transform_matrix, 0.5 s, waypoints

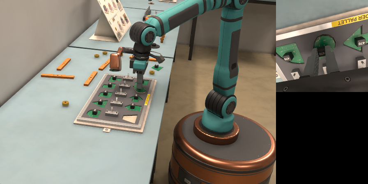R 507 394 42, 0 0 -100, 10 100 -1, 15. Camera 462 1683 647, 4 -90 -44, -100 -7 6
matrix: -0.995 0.099 -0.004 0.507 0.099 0.995 -0.005 0.394 0.004 -0.005 -1.000 0.042; gripper: 0.015

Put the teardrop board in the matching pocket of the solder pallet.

matrix: -0.995 0.099 -0.002 0.507 0.099 0.995 0.002 0.394 0.002 0.002 -1.000 0.032; gripper: 0.034
